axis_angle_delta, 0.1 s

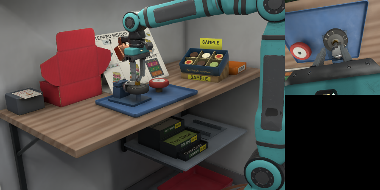R 514 306 123, 0 0 -100, -44 90 0, 46. Camera -773 844 474, 88 -38 -30, -41 -91 -4

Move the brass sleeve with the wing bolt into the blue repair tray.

position: -1.7 -1.5 0.0; rotation: 0.28 -0.64 -0.71 0.6
